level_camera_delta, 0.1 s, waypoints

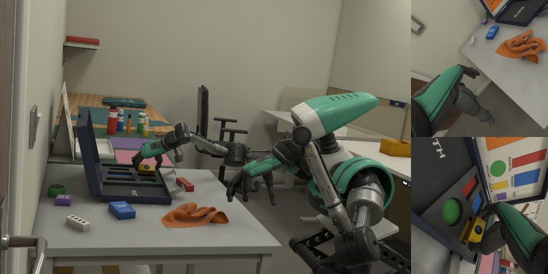R -175 489 1756, -15 80 58, -97 0 -25, 60, tips 16 9 125, 23 84 125, 6 84 125, -10 40 59, -21 39 54. L 174 388 1196, 1 100 0, 100 -1 -4, 96, tips 15 12 123, 23 -106 124, 6 -106 125, -10 -40 66, -22 -39 60. Base. Camera 541, 2 19 98, 99 -12 0

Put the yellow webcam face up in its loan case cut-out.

R500497502486501497486t502533494i499485498m500482496r500501498l500500500 L500500500500500500500t500500500i500500500m500500500r500500500l500499501 B500500500
